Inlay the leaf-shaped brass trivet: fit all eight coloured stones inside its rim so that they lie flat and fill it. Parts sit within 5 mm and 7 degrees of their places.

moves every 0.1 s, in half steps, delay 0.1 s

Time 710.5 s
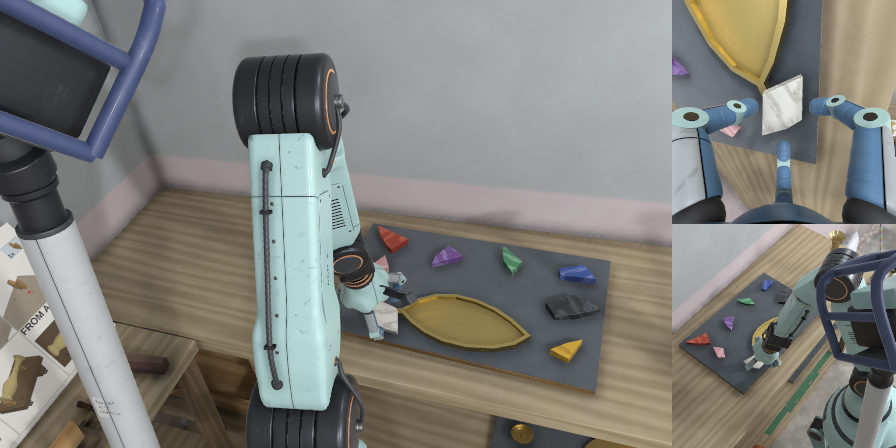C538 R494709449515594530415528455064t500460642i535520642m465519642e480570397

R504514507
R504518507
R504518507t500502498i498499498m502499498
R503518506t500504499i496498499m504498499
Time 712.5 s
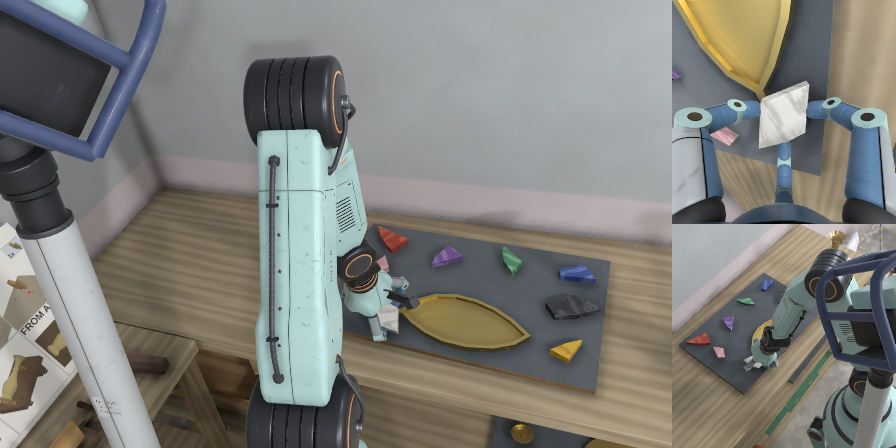C538 R495713451515594530415528455053t500465640i530517640m471517639e481573402

R503468500503500500500
R508470500503506500500
R516476501504512499500
R524484504504524499500
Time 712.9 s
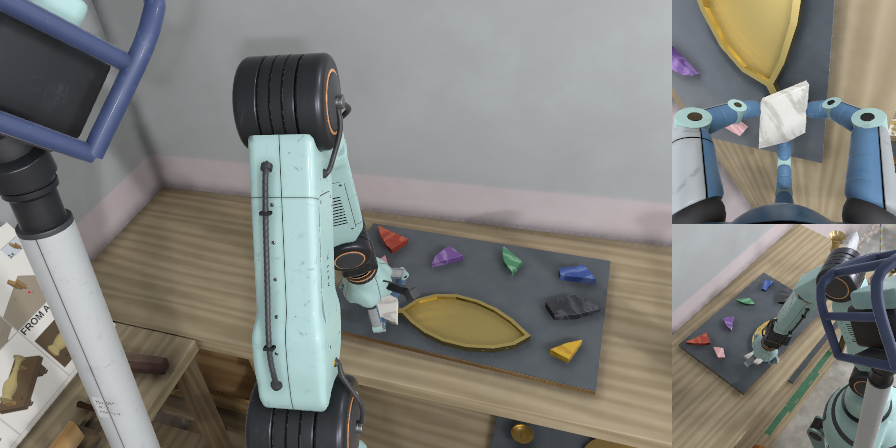C538 R496707451516593532415529457053t500465640i530517640m471517639e480569395

R530490504503534500500
R537496506501546501500
R541498507501556504500i493495497
R544500507501564507500
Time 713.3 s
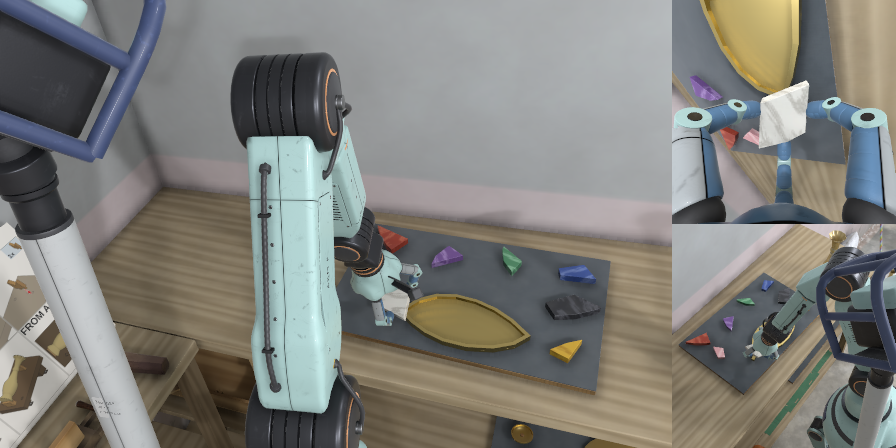C538 R502704452523593529407530480053t500465640i530517640m471517639e481569394

R544498507501568507500
R544498507501570510500
R544500507501572513500
R545500508501572516500
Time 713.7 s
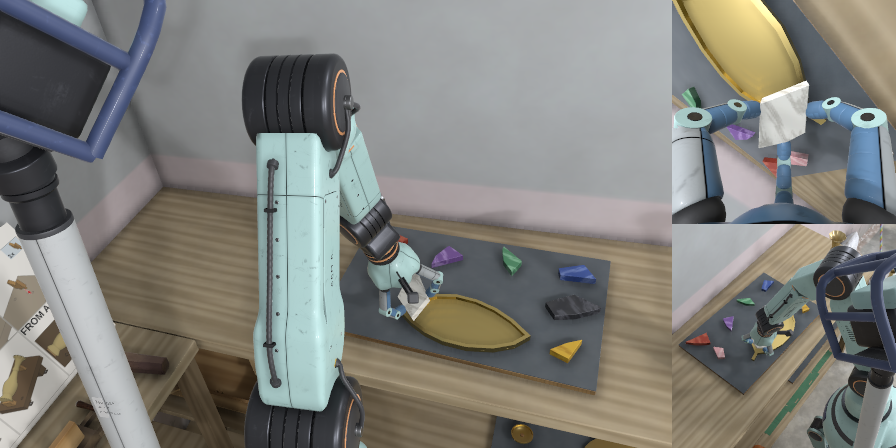C538 R512704453529594517407523528053t500465640i529517639m471517639e483571398

R544500507503574520500
R544504507503574523500
R542508506503572525500
R538514504503564525500
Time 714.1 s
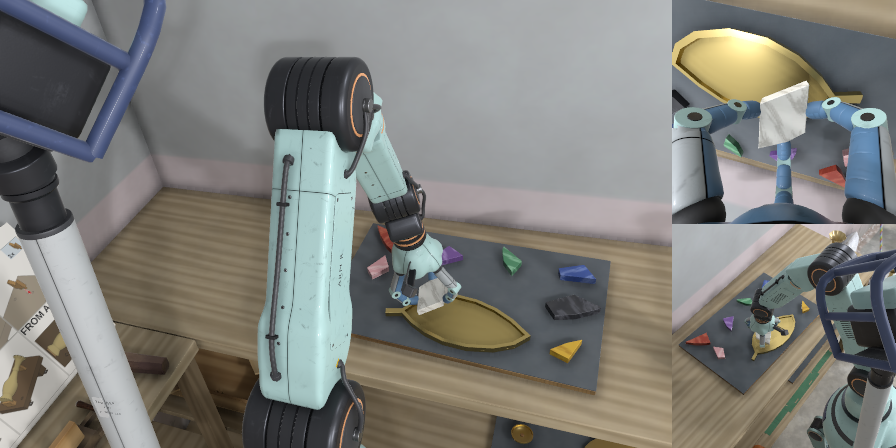C538 R522705454520598505433510574053t500465640i529517639m471517639e489574402

R530518504501552524500
R521518501500540520500
R516518501500528514500i494494498m505497499
R507514501499514507500
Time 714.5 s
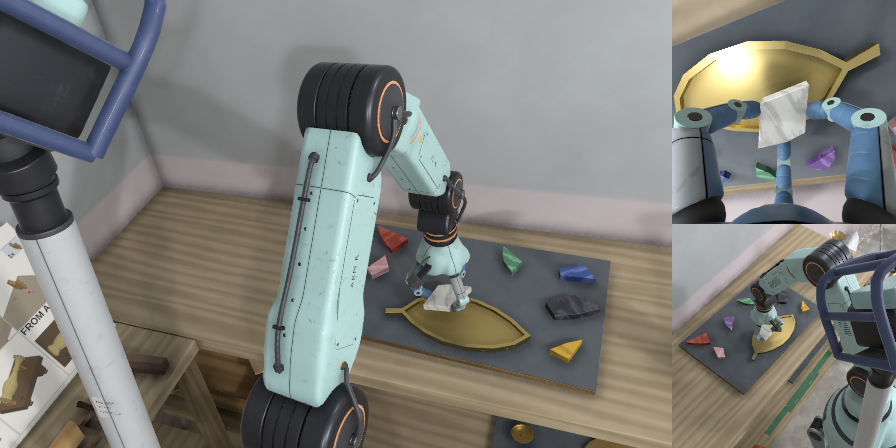C538 R528708454504600501467500595053t500465640i529517639m471517639e497579406

R503510500500506503500
hold
hold
hold
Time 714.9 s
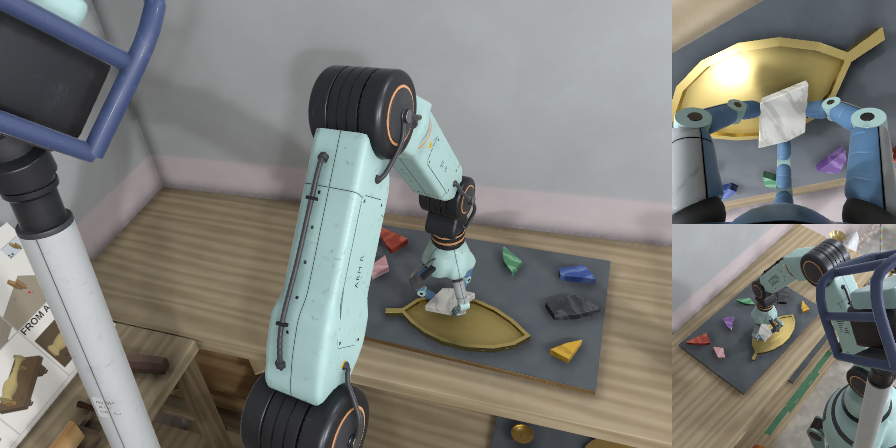C538 R529711454500600501474499597053t500464640i530517639m471517640e499581407

R500500500
R500502500
R499506499501500501500
R499508499
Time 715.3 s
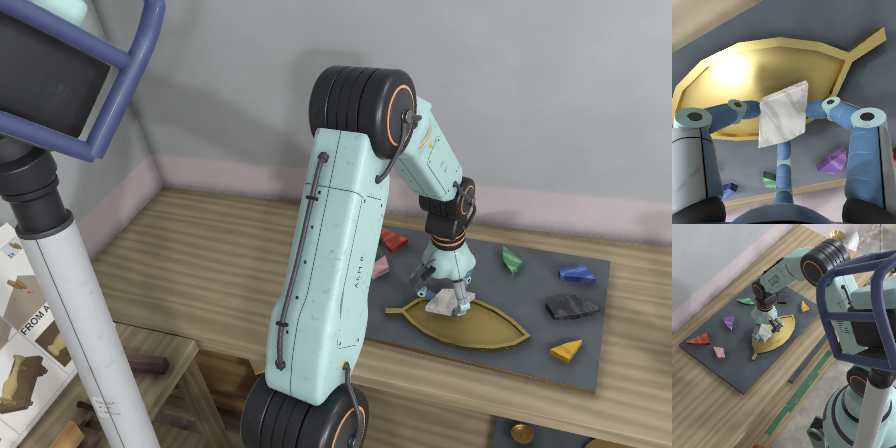C538 R529711454500600501474499597053t500464640i530517639m471517640e499581407

R500510500
R500508500
R500506500
R500506500
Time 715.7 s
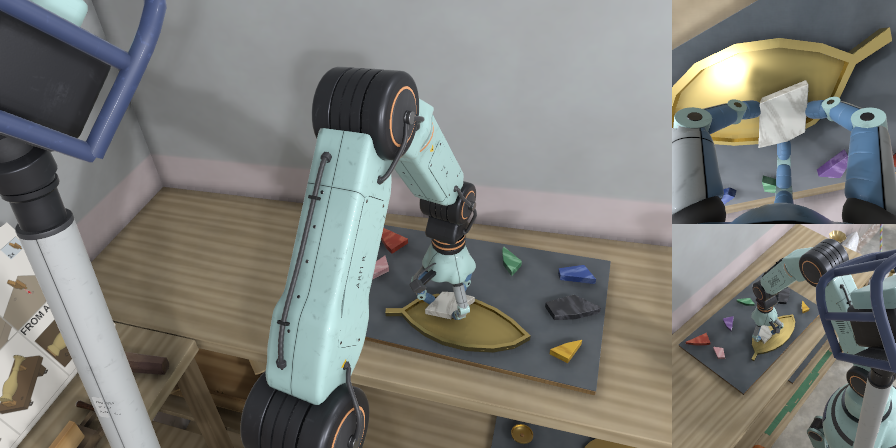C538 R529713454499600501474499597053t500464640i530517639m471517640e500582408

R500506500
hold
hold
hold
R503498503
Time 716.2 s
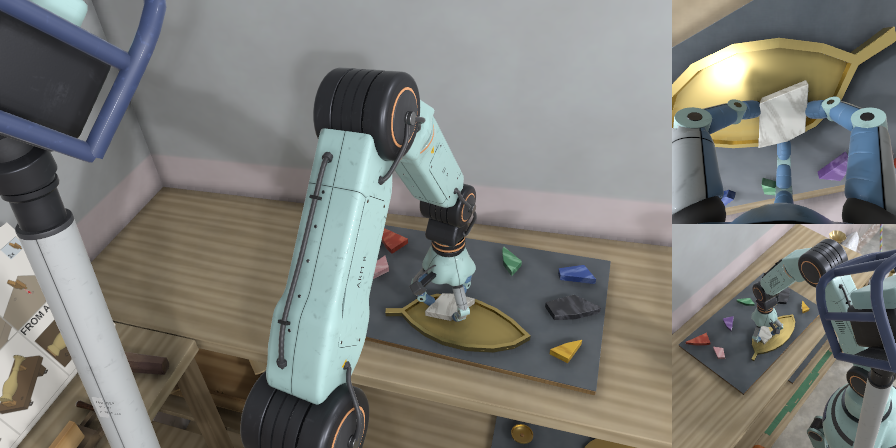C538 R529714454499600501474499597053t500464640i530517639m471517640e500583409

R503500506t500504499i495496498m503498499
R501500504t500502500i498499500m501499500
Rt500499501i501500501m499501501
R500496500t500499501i501501502m499501502
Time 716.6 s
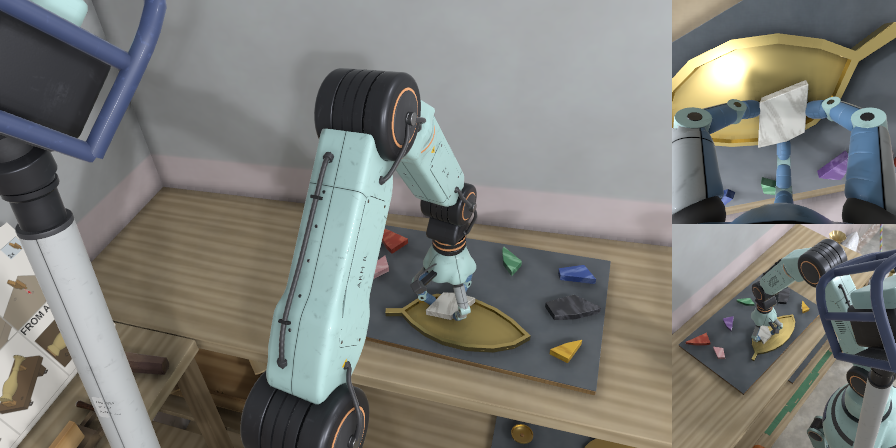C538 R529714455499600501474499597054t500464640i530517640m470517640e501583409

R500492500
R500490500i499500500m501500500
R500486500i501500499m499500499
R500478503t500499500i502501499m498501499
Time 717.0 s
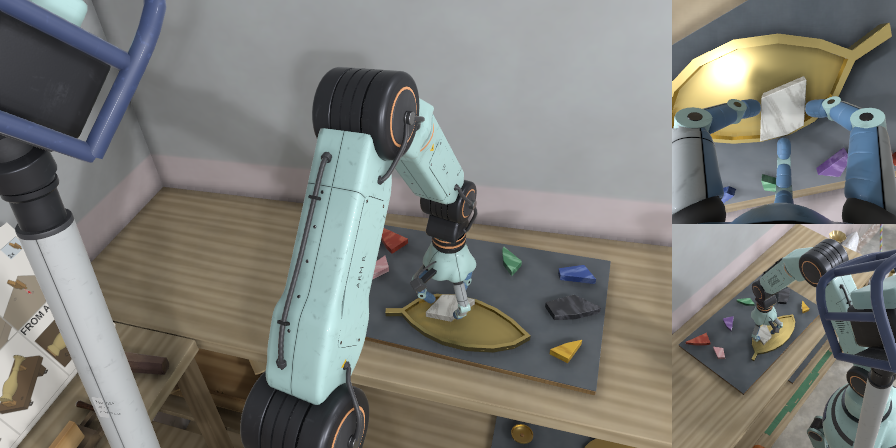C538 R529712455499600501474499597056t500463641i531518641m470518641e500582409

R496470510500498500500t500501498i499500494m500500494
R483468534500494500500t500504493i498499494
R470466561500490500500i497499494m502499494
R459474589500484500500i499499497m502499497
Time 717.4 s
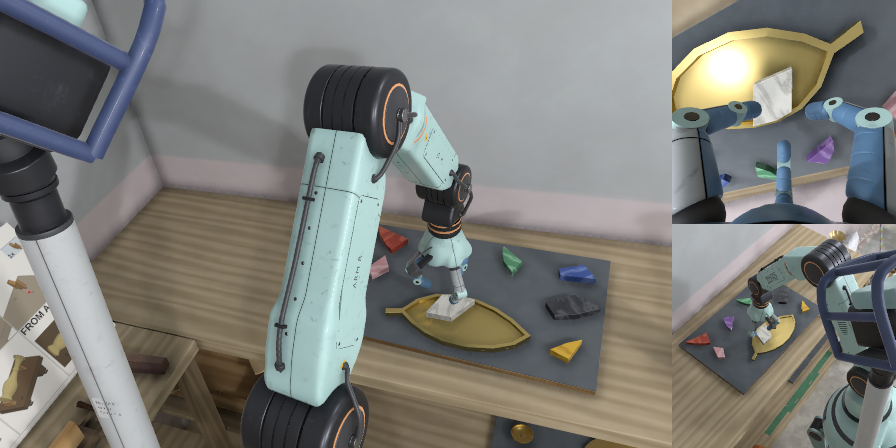C538 R527706460500600502471498596053t500465637i529517635m470517636e498580407

R449484610500482500500t500501498
R444502619499480499500t500500502i498499499m503498499
R442516620501480499500t500502502i494497498m506497497
R442526618501480499500t500500499i500501500m500500499
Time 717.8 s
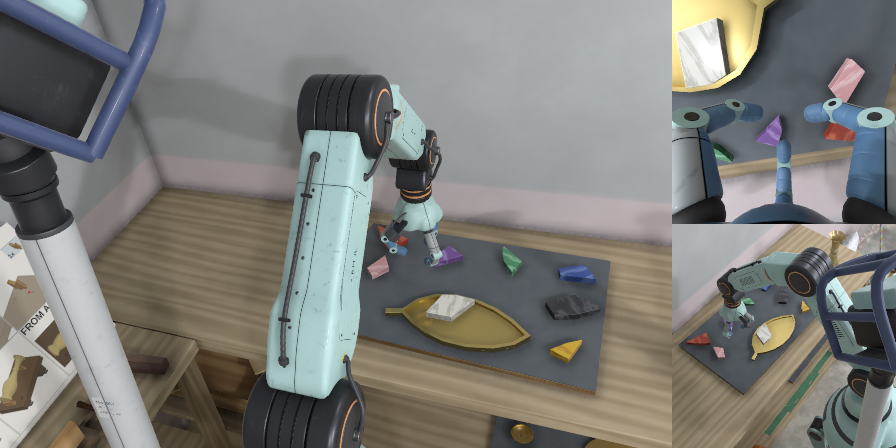C538 R516704484500600500458500591049t500467635i528516633m473516634e494587417

R448528609500482500500t500501498i501501501m498501501
R458530588501484501500
R472528562503490500500t500500499m498501501
R485522533503494500500i501500500
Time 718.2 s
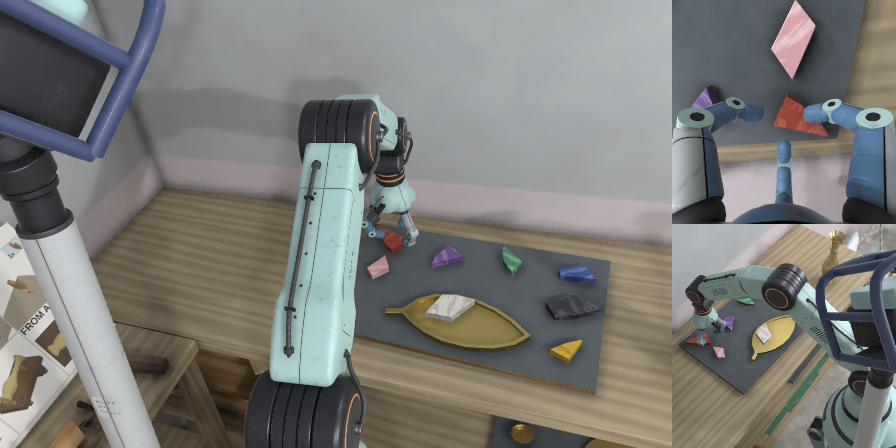C538 R506710505500600500447500585048t500468634i527516634m472516634e490602431

R496514510
R501506501
hold
hold
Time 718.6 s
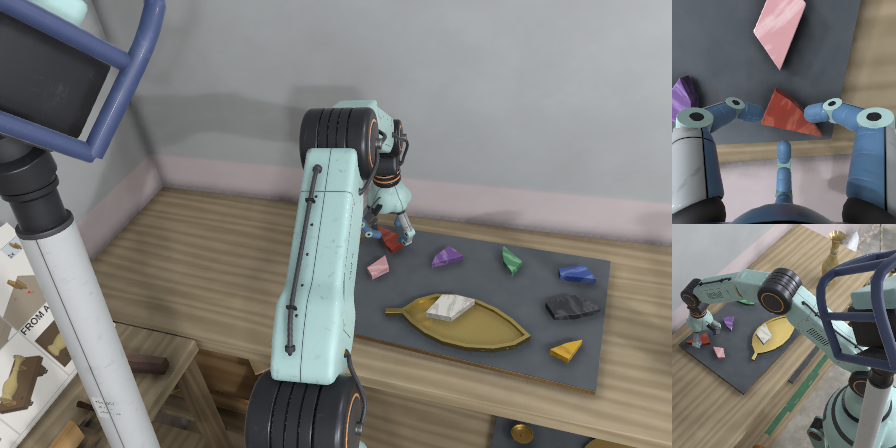C538 R505712508500600501446500584049t500468633i528516634m472516634e489606434

hold
R500506500
R500512500
R500516500
R501516499
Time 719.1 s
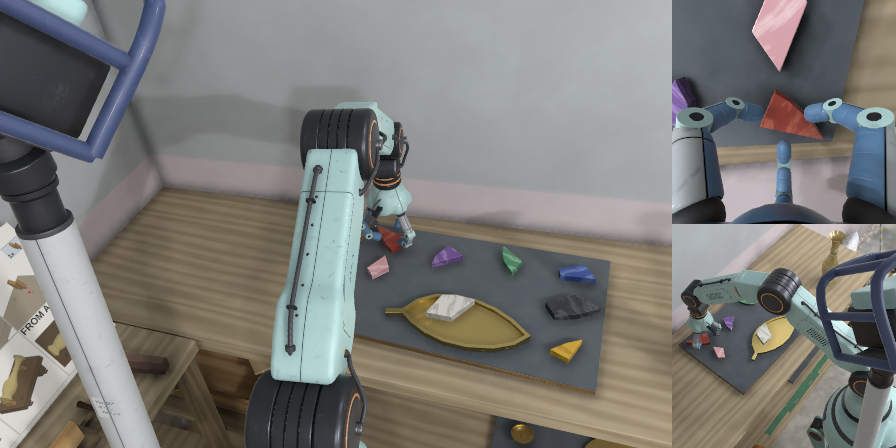C538 R505714508500600501446500584049t500468633i528516634m472516634e489607434

R501512499
R500508500t500505499i496498499m504498499
hold
R499502499m504498499
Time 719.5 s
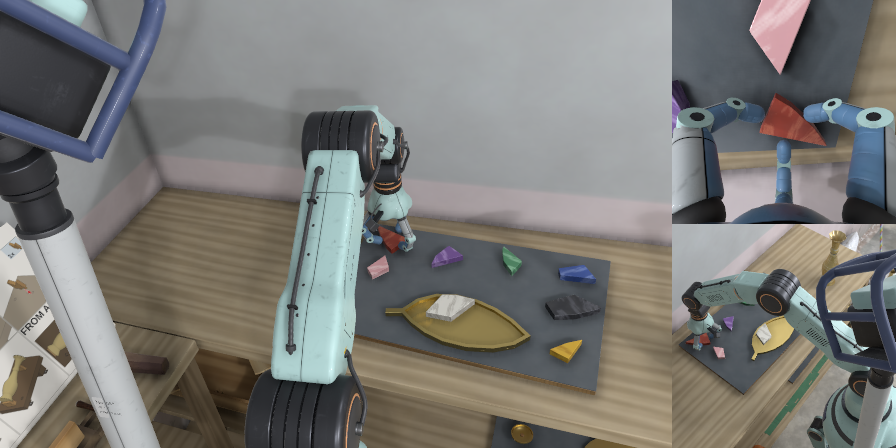C538 R505716508500600501446499584046t500470633i527516633m473516633e490608435

Rt500501500i495497500m505497500
R500500500t500507500
Ri496497500m500499500
Rt500501500i499499499m501499499
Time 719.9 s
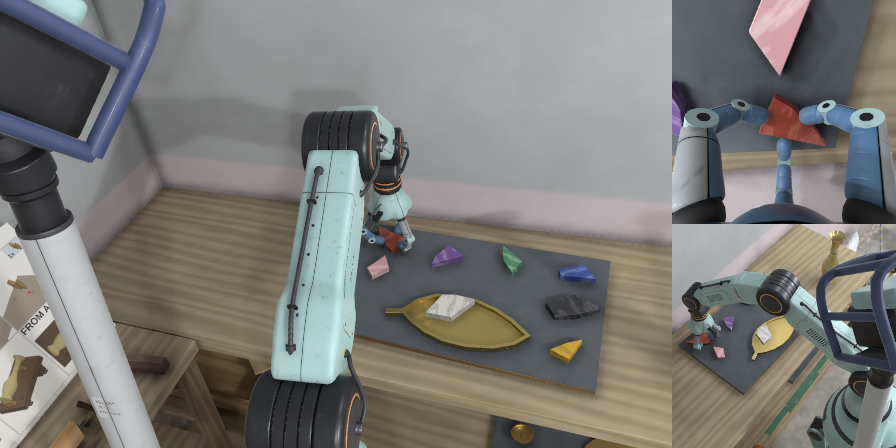C538 R505716508500600501446499584038t500473633i523514634m476514634e490608435

Rt500501498i495497497m505497497
Rt500503497i492496495m509495495
Rt500505497i491495495m510495495
Ri491496495m510496495
R500494500
R500486500
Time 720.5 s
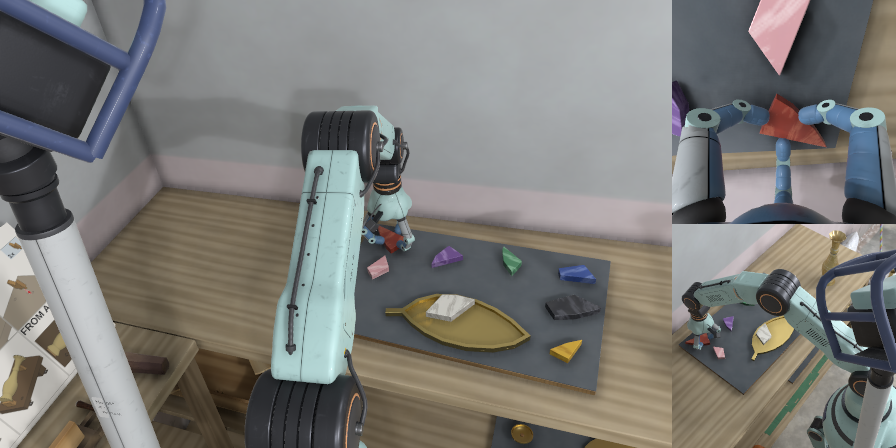C538 R505716508500600501446499584038t500474633i523513633m476513633e490608435

R500476500
R500468500
R503462497500504500500
R506460492500510500500
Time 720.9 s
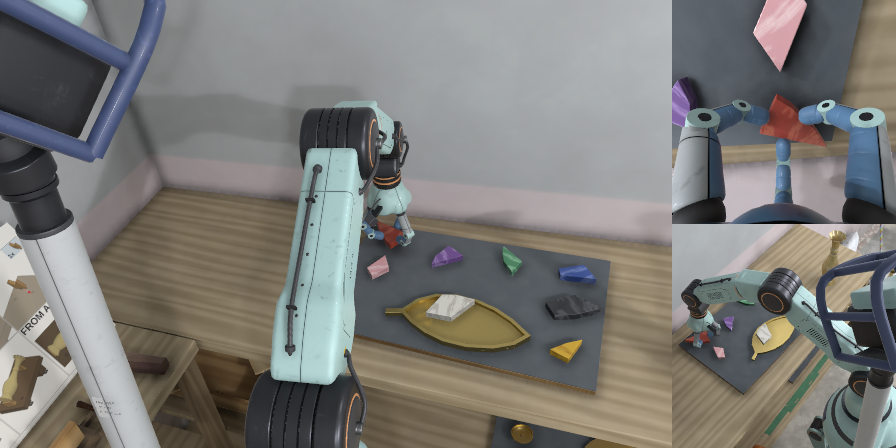C538 R505712508500600501446499584038t500474633i523513633m476513633e489606433

R511460483500522500500
R518466473500534500500
R525474460500550503500i490497495m511497495
R532484450500562503500
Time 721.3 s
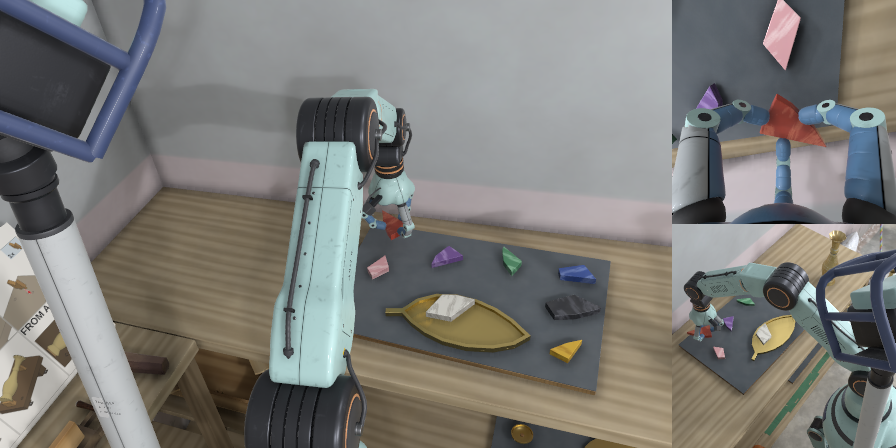C538 R507704504501600501460499592038t500474633i523513633m476513633e490600429

R541494439499576501500
R545498432500586500500
R548498426500592500500
R549498425499596501500
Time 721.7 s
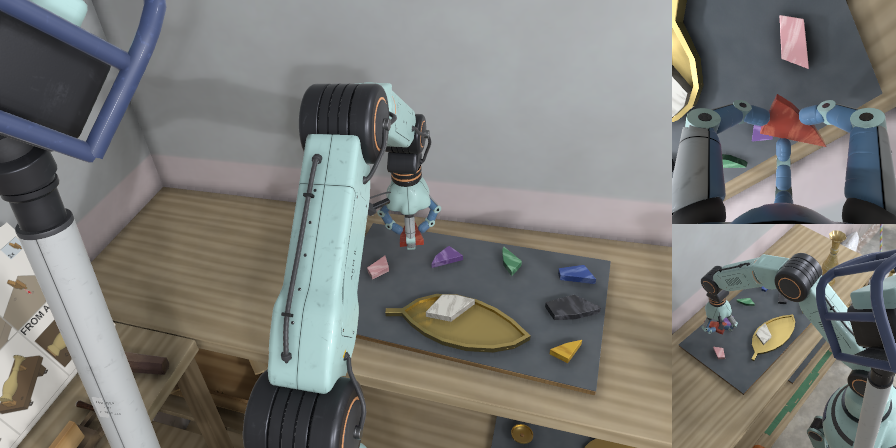C538 R515702491500600502514498599038t500474632i523513633m476513633e493591422

R551500424499596501500
R549500425499596501500
R549498425497596500500
R549500425497596500500
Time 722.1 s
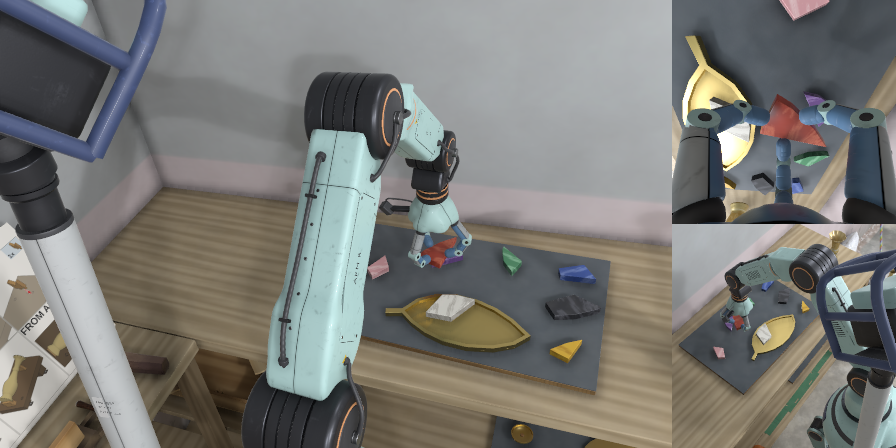C538 R526702475500600501576499565038t500474632i523513633m476513633e497585413

R548500426500594500500
R548502426500594500500
R545508429497588500500
R542514438497580500500
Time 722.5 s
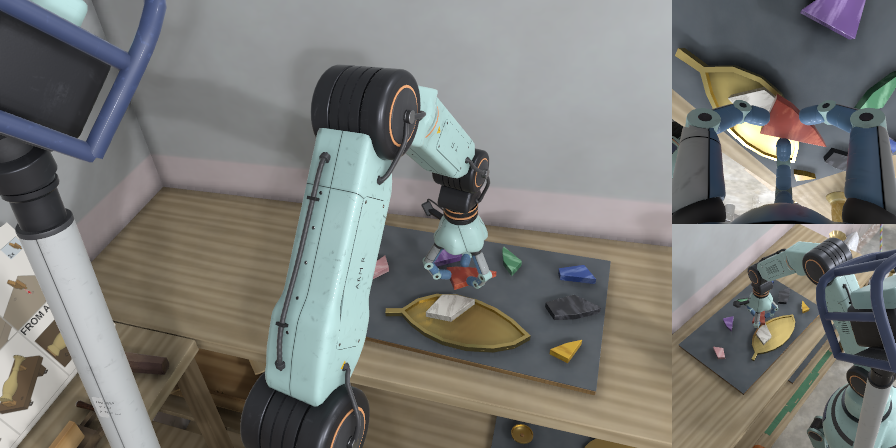C538 R536702458500600501600500499038t500474632i523513633m476513633e501580405

R535520448497566500500t500504498m511498495
R528524458499554499500
R520526469500538500500
R513522482500526500500
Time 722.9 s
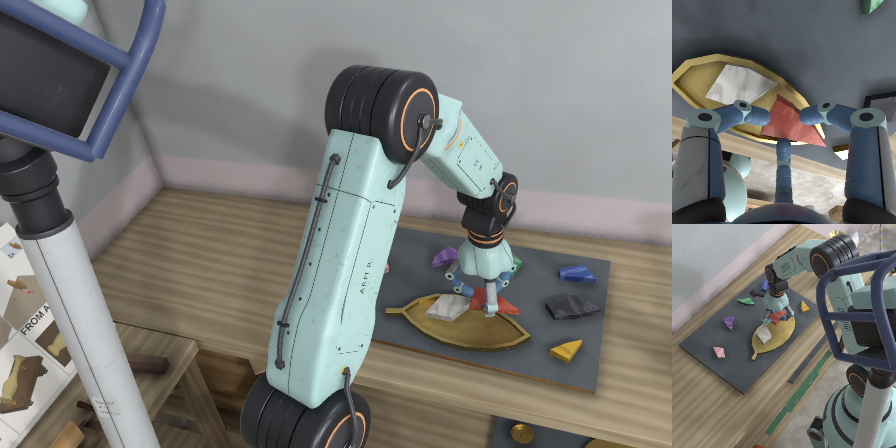C538 R544706446499600500586501449038t500474632i523513633m476514633e505580403

R506518489
R501512496499504499500
R500506500
hold
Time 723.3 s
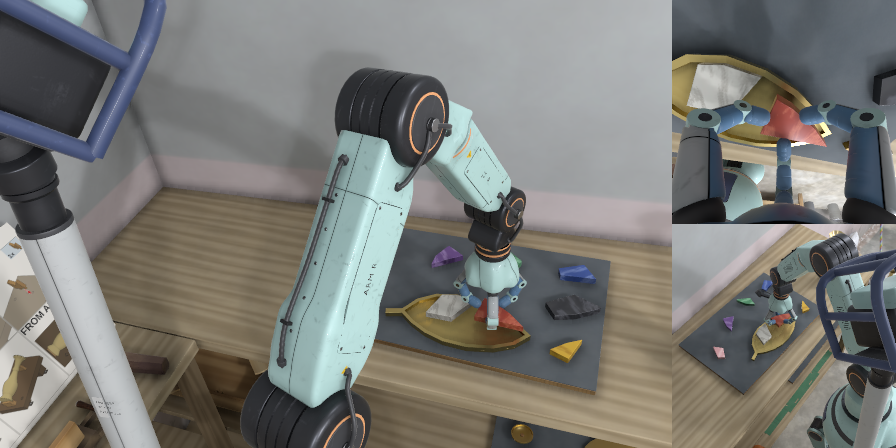C538 R546710443499600500579500439038t500475632i524514633m476514633e507581403

hold
hold
R499500501499498499500
R499500501497496497500
R499504501
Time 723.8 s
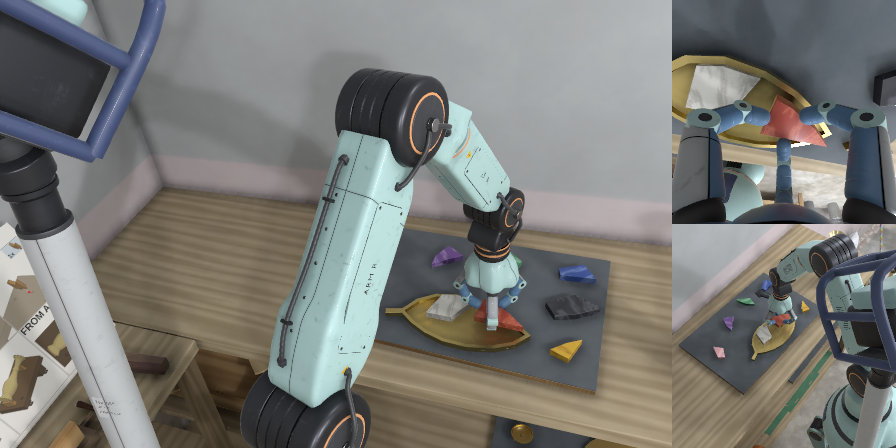C538 R546711444500600500579500439038t500475632i524514633m476514633e507582404

R499508501497498500500
R500508500
R500508500500500500500
R500508500
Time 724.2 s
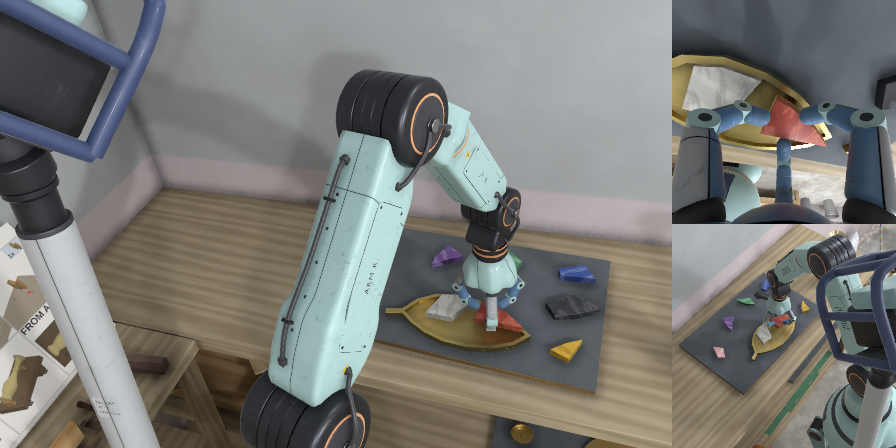C538 R546712444501600498581498441038t500475632i524514633m476514633e507583405

R500510500
R500510500t500503499i489498495m511498495
R500508500
hold
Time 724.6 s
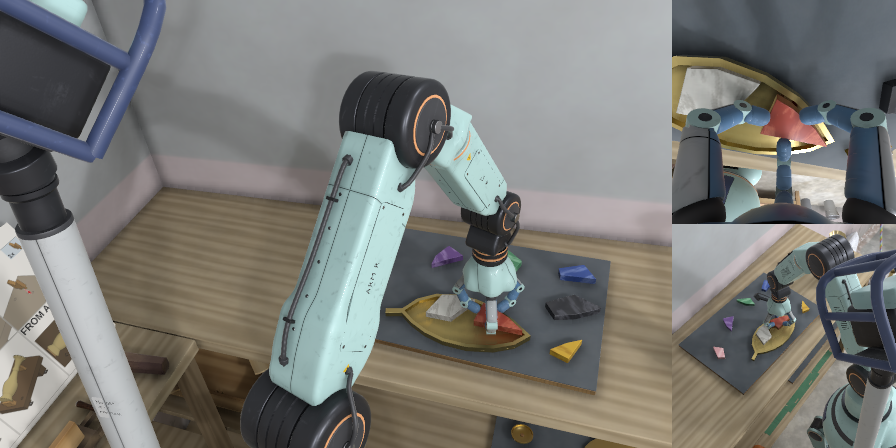C538 R546714444501600498580498441038t500475632i523514633m476514633e508584406

hold
hold
R503500500
R507502501t500502499i492498496m509498496
Rt500501500i497499499m503499499
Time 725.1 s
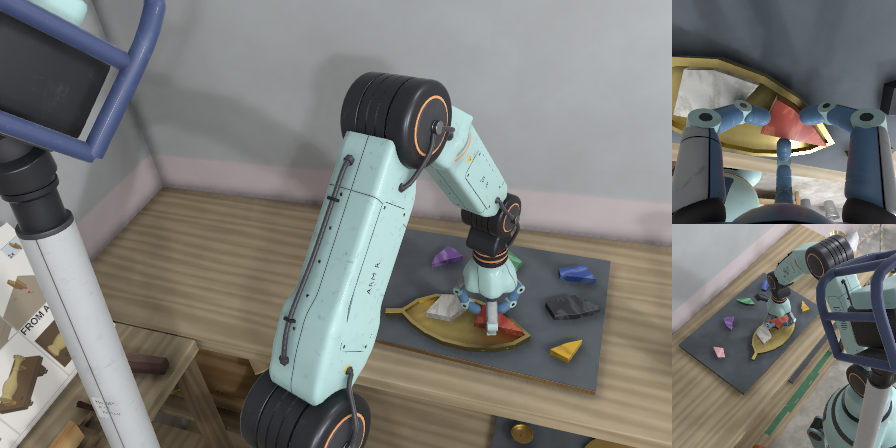C538 R546715444501600498580498441038t500475633i523514633m476514633e509584406

Rt500499500i501501500m499501500
Rt500496500i503502500m497502500
Ri504502500m496502500
Rt500496500m497501500
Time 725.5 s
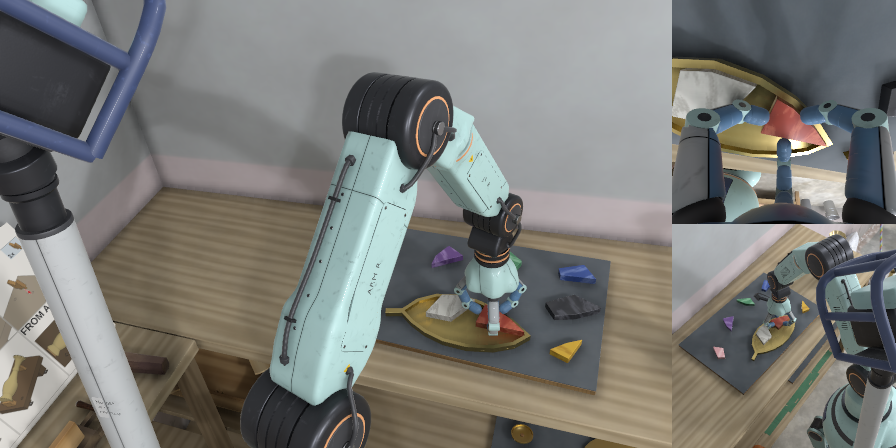C538 R547715444501600498580498441041t500473633i525515633m474515633e509584406

Rm499500500
Ri500500499m501500499
Rt500499500m501500499
R500494500
R500488500
R503478500501498501500
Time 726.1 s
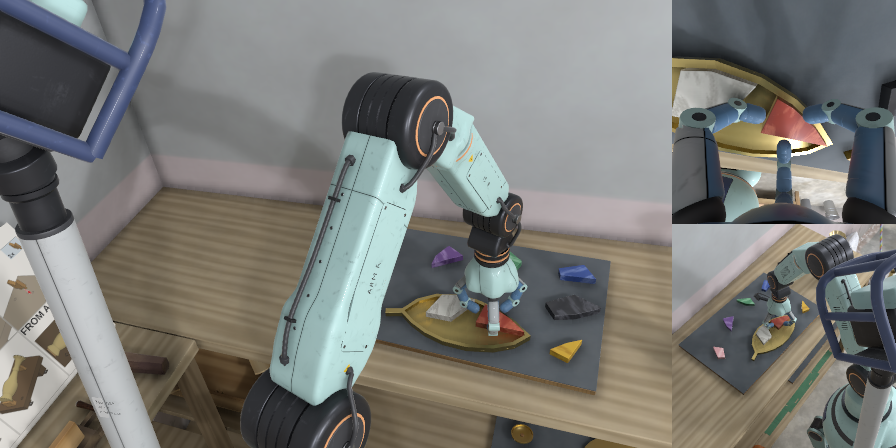C538 R546714444501600498580498441045t500469633i527515632m473516633e509584406

R508470503501492501500t500499501
R524468513500478500500t500501500i497498499m503498499
R541470524500462500500i499499500m501499500
R564474535499442501500i497498499m503498499
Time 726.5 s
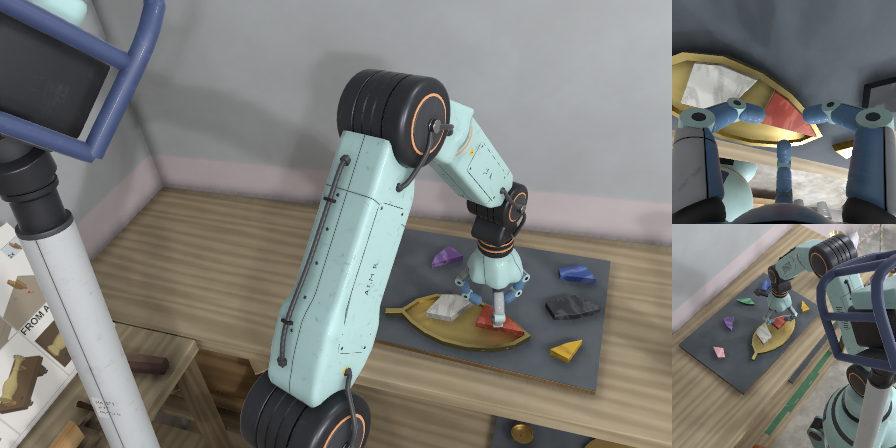C538 R549709445501600499585499447045t500469633i526515632m474515633e508582404

R582480542500424503500t500503498i495497498m505497498
R591490548501416501500t500501500i500500501m500500501
R595498552503412500500i502501501m498501501
R595508552501410499500t500499501
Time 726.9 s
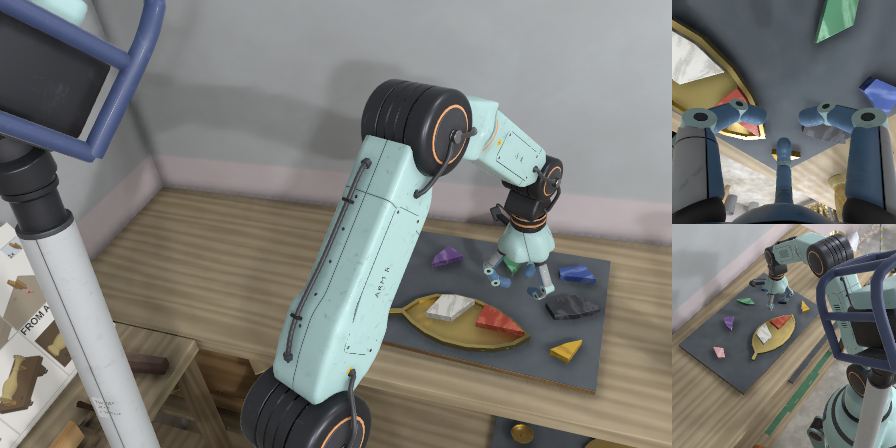C538 R565704454500600499600500497037t500472632i522513631m477513631e516589407

R595514549501412499500
R589522546501416499500
R579526542501424499500
R561526532501442499500
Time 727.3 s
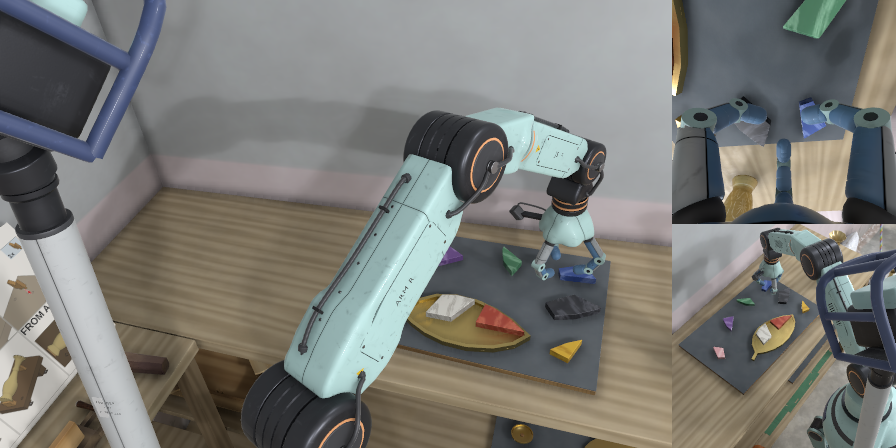C538 R586707464500600499581500558043t500471633i525514632m474515633e528605413

R540524523501462499500
R521518513501480499500
R508512506501492499500
hold
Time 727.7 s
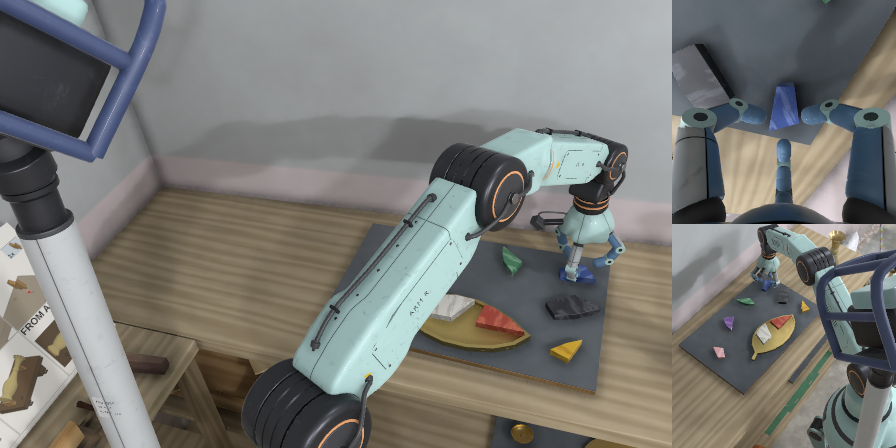C538 R595712469500600500558500581043t500471633i525515632m474515633e534619416

hold
hold
R500506500
R500512500
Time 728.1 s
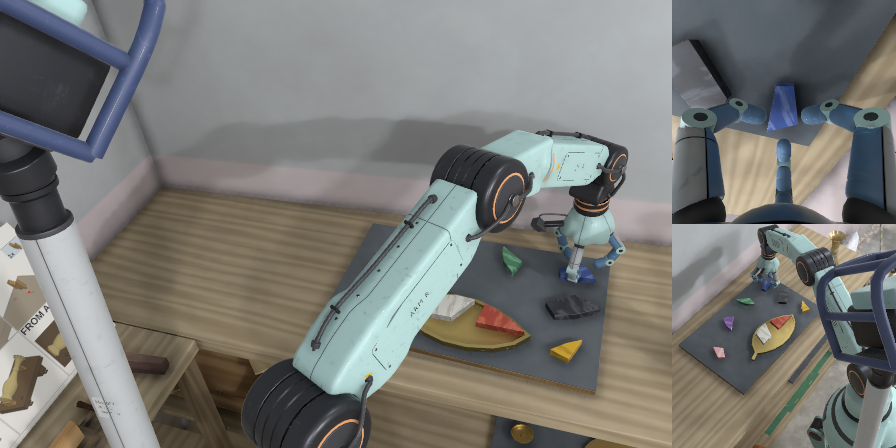C538 R596712469501600500558500582043t500471633i525515632m474515633e534619416

R500514500
R499514501
R497512500
R499510499t500507500i496498500m504498500
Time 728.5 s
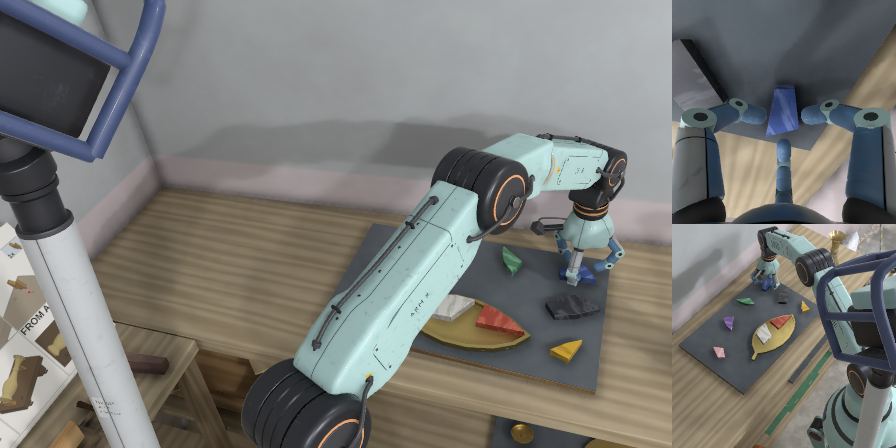C538 R596715469501600500558499582043t500471633i525515632m474515633e535620416

hold
Ri496498500m505498500
Rt500503500i496498500m504498500
Rt500497500i496498500m504497500
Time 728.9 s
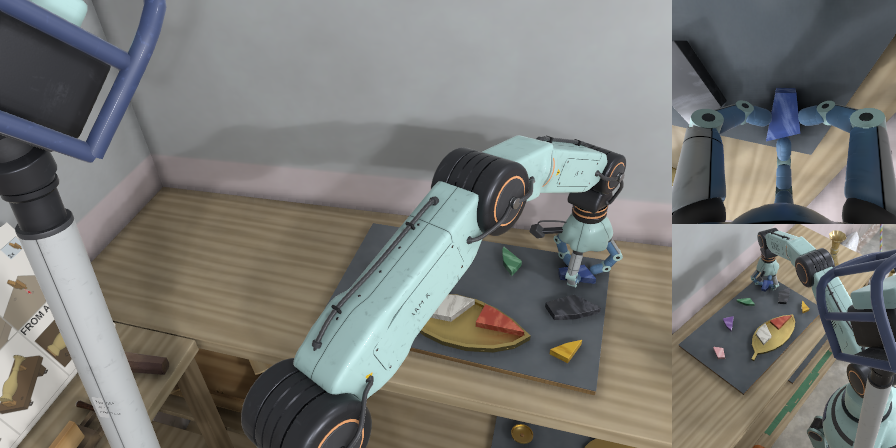C538 R595716469501600500558499582034t500477633i522513632m478513633e535620416

Rt500499499i498499499m502499499
Rt500502498i496497497m504497497
Rt500505497i494496496m506497496
Rm506496496
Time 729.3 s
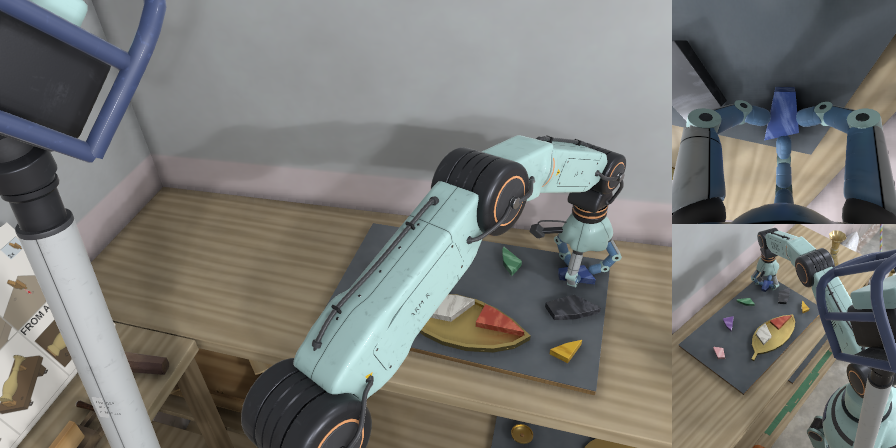C538 R596716469501600500558499582032t500475633i520512633m480512633e535620416

R500494500i494496496
R500486500
R500476500
R500468500500502500500t500505497
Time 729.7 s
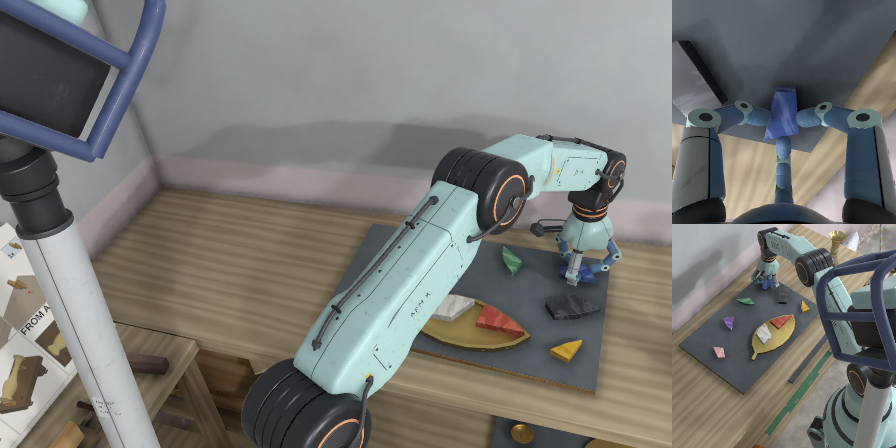C538 R595715469501600500558499582032t500475633i520512632m480511632e535620416

R496460499500506500500
R490460496500512500500
R476462490501524501500
R462466485501540501500
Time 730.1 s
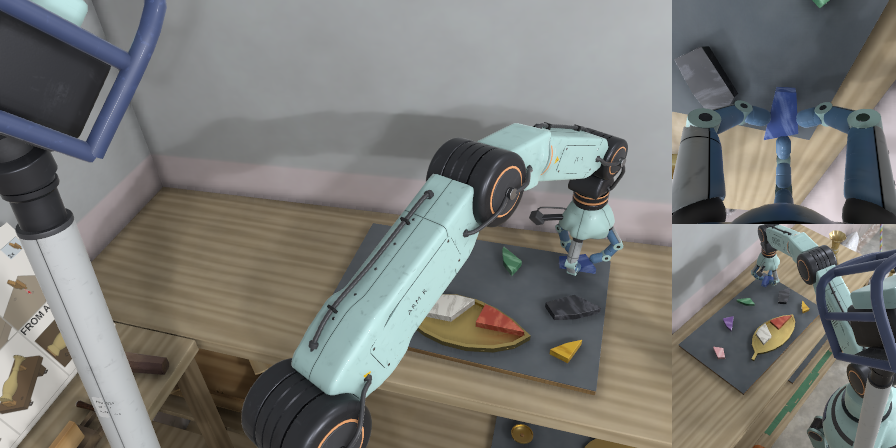C538 R594707469501600500562499579032t500475633i520512632m480511632e533615415

R446474477499558501500
R432484472499570501500
R422492468500582500500
R416496465500588500500
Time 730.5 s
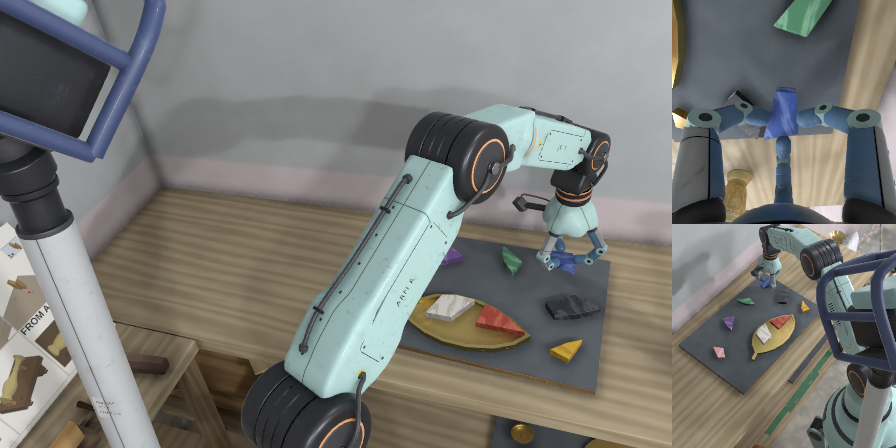C538 R583702465500600501588499548032t500475632i520513632m480511632e525601412

R416498465499590501500m507498496
R416500465500590503500
R414500465500592503500
R414500465499592501500
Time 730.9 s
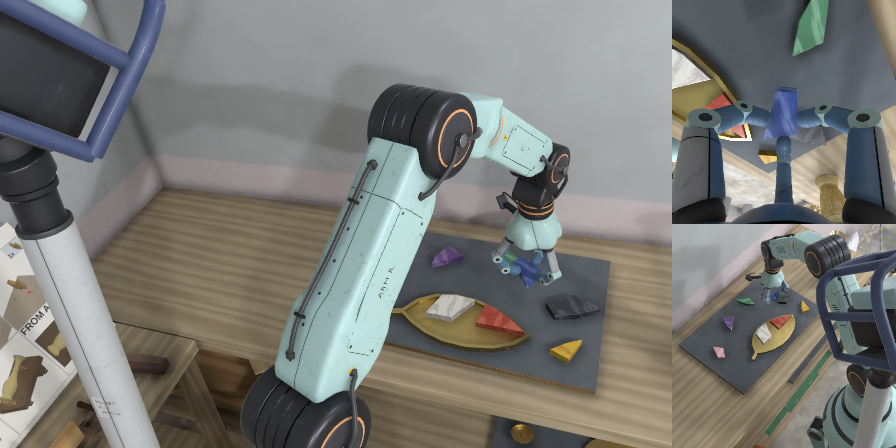C538 R565702457501600501599500483031t500475632i520513632m480512632e515588407

R416508465499590501500
R421514466499586501500
R431520470499576501500
R442524476500562500500i495494496m505497497
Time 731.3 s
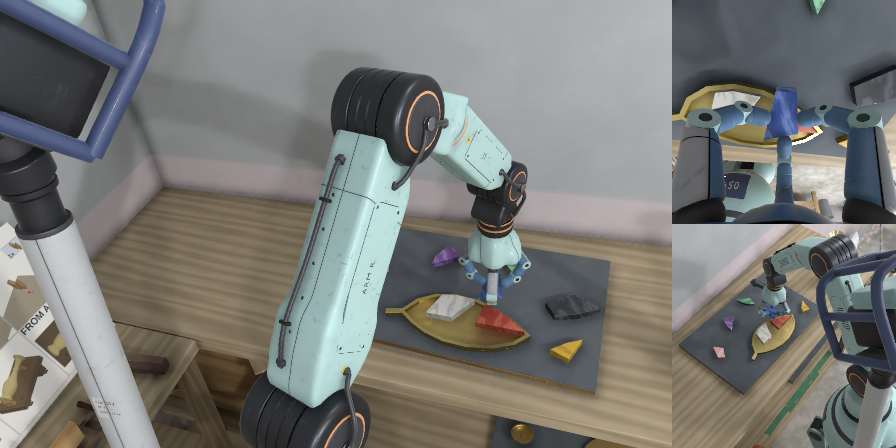C538 R546704450500600500566500425031t500475632i520513632m481512632e505580403

R458524483501544501500
R472522489500530503500
R486518494499516501500
R496514499
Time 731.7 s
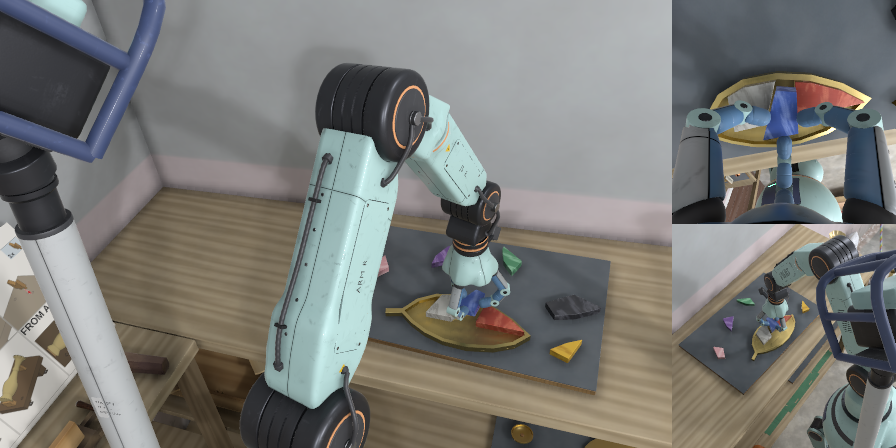C538 R537709446500600501535501406031t500475632i520512632m481512632e502579403

hold
hold
hold
R501500499
R500504497504494499500
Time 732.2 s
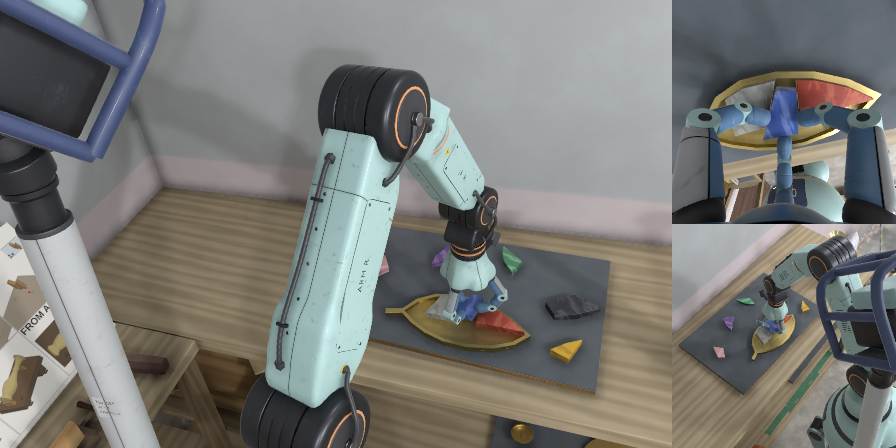C538 R536710446500600500533500406031t500475632i520512632m481512632e503580404

R499506496507490499500
R499508496506492500500
R500510497m504497498
R501510501
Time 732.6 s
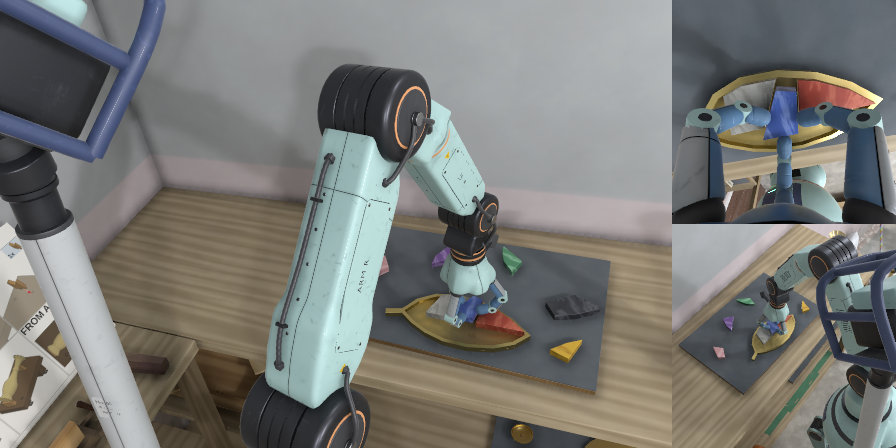C538 R536712445500600503538503408031t500475633i520512632m481512632e503579403

R501506504
R501506504
R501506501
R500504500
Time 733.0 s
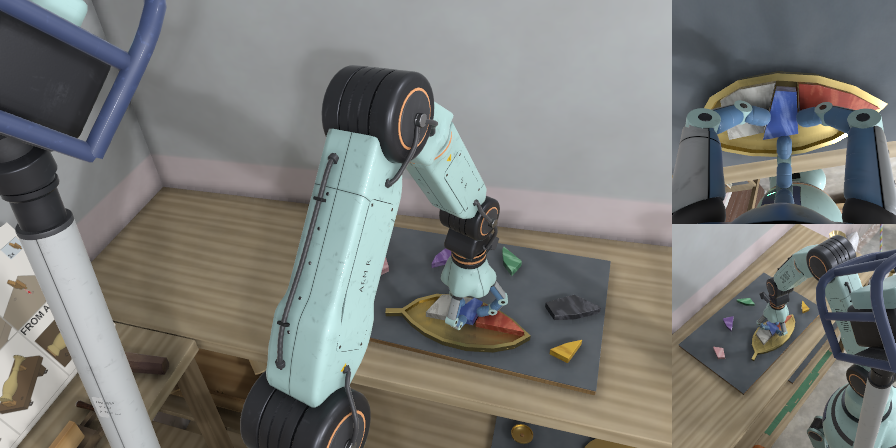C538 R536714446500600504538503408031t500475633i520512632m481511632e504581404

R499502499
hold
hold
R504500504
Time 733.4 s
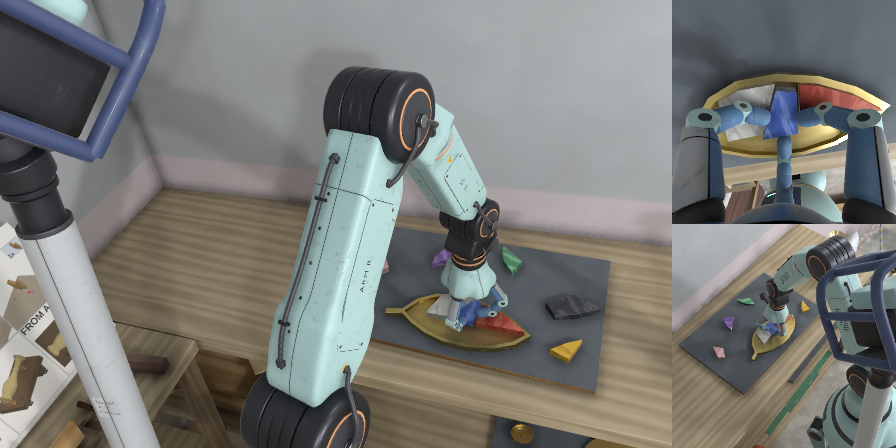C538 R536714445500600504538503408031t500475633i520512632m481511632e504581405

R507500507i496496498m503498499
R506500506t500502499i499498499m501499500
Rt500499500i501501500m499501500
Rt500497500i503501500m497501500
